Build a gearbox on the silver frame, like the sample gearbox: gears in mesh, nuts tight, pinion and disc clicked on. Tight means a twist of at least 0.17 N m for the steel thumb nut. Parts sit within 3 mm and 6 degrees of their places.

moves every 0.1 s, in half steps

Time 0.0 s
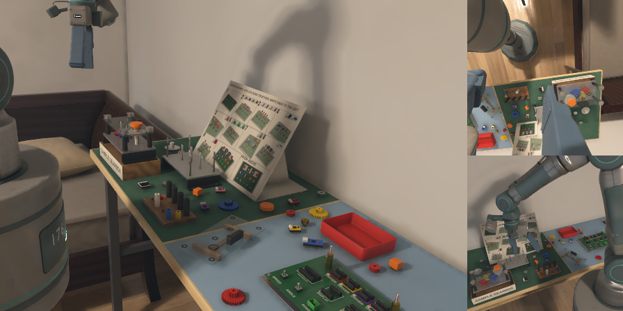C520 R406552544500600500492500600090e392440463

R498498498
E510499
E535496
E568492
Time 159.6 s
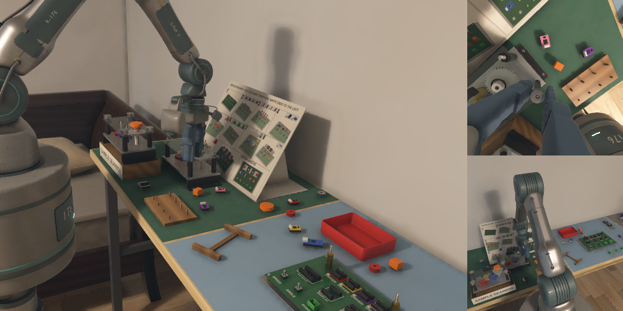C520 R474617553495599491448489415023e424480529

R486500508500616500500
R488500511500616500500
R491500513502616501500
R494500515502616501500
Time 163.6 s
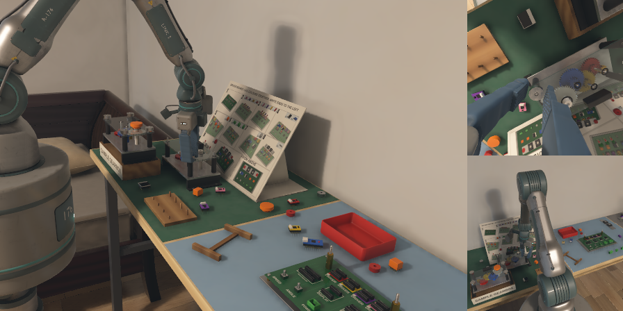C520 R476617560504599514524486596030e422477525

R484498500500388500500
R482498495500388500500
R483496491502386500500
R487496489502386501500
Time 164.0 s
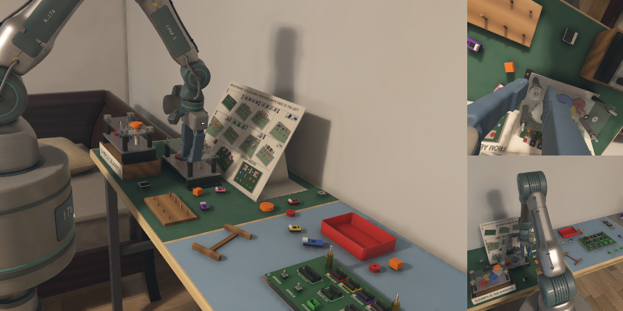C520 R472617559491599511437486576030e424478525

R490498486500388500500
R490498484499388501500
R492498484498388501500
R496498484500388500500
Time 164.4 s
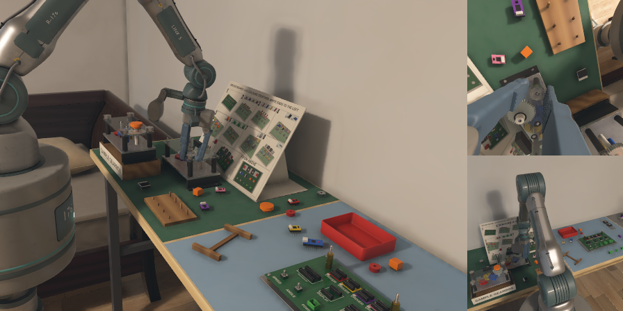C520 R471617556486599501401486505030e426480527

R500498484500388500500
R503498482500388500500
R507498483500388500500
R509496487498388499500
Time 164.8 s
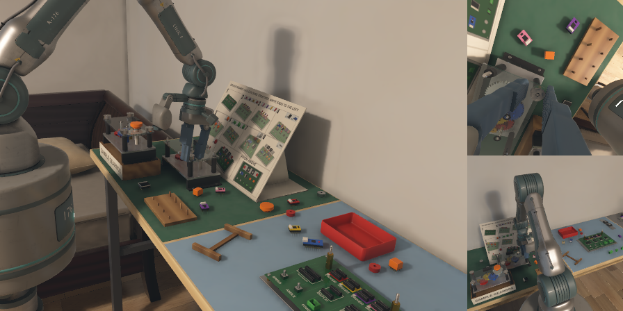C520 R472618553489599490429486431030e425481529

R510496490498394499500
R508496494500412500500
R507498496500436500500
R503498497499468498500
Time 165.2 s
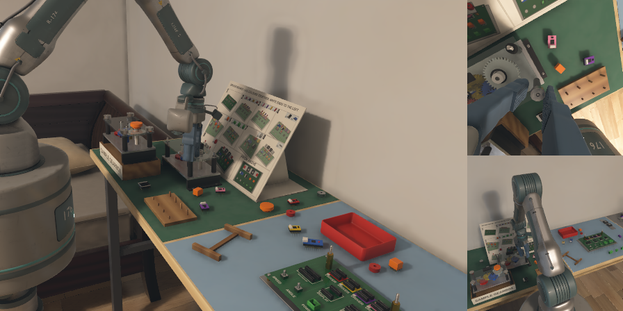C520 R474618553496599486479485403030e424480530

R500498498500490498500
hold
hold
R500496498500502500485
R498496500500504500500
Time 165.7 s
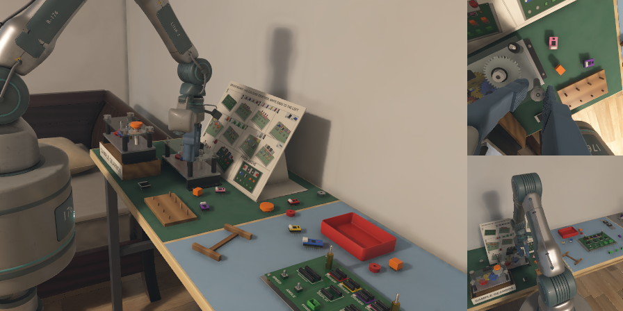C520 R474617553497599485480485403027e424480530

R498496500502516500500
R494498499502534500500
R492498500500556500500
R490498501500576500500
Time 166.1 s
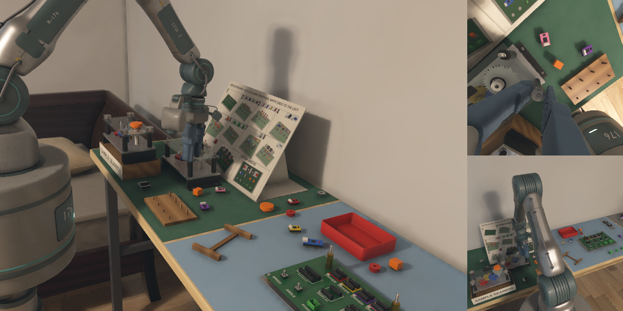C520 R473617553494599487458486411022e424480530

R489498505500592500500
R490498507500604500504
R491498508500608500500
R493498510500608500500
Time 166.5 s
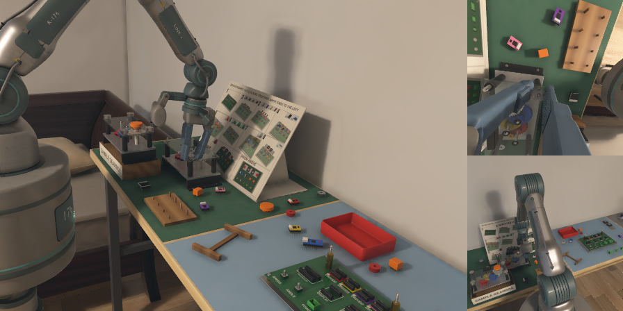C520 R472617554487599494409486462022e426481528

R497498512500608500500
R500498512500610500500
R502498512500610500500
R504498511500608500500
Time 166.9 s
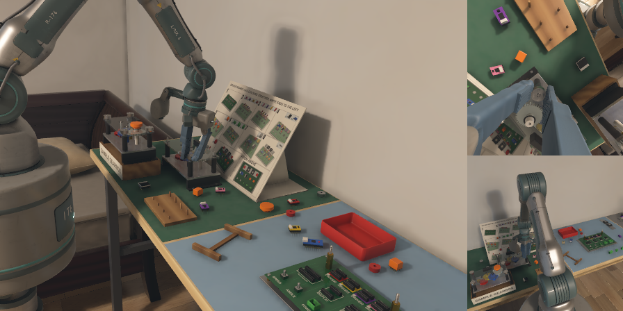C520 R472617557487599507414486549022e426480526

R507498510500608500500
R508498509502608499500
R511498505501610499500
R512498503500610500500
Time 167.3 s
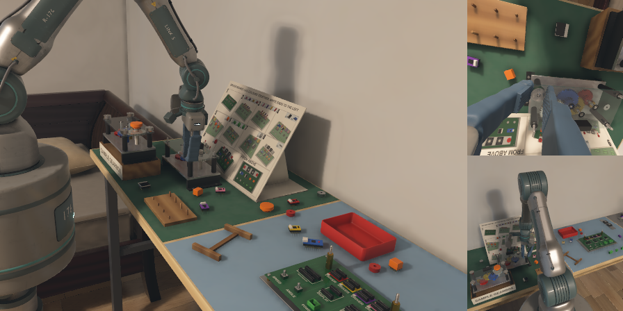C520 R474617559496599514475486596022e424478524

R513498500500608500500
R512498498500608498500
R512498495500606498500
R513498493500604498500
